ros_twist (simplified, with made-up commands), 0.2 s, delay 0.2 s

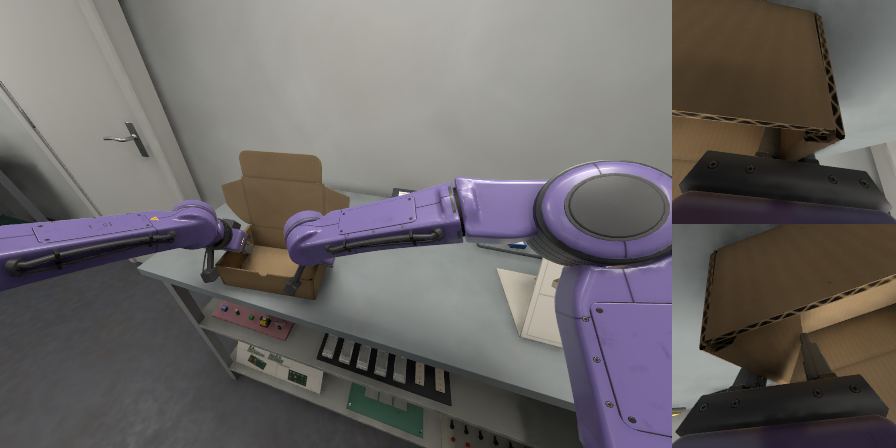R 552 -2 39, 59 -5 -81, 31 94 17, 45. L 615 199 27, 55 -14 -82, 30 95 4, 14. Base. Camera 135 -8 455, 80 -8 -60, -10 -100 0

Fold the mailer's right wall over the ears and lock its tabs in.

right_twist: {linear: {x: -0.003, y: -0.006, z: -0.006}, angular: {x: -0.35, y: 0.11, z: 0.00}}
right_gripper: {position: 0.041}
left_twist: {linear: {x: 0.000, y: 0.000, z: 0.000}, angular: {x: 0.00, y: 0.00, z: 0.00}}
left_gripper: {position: 0.007}
cmd_vel: {linear: {x: 0.000, y: 0.000}, angular: {z: 0.00}}
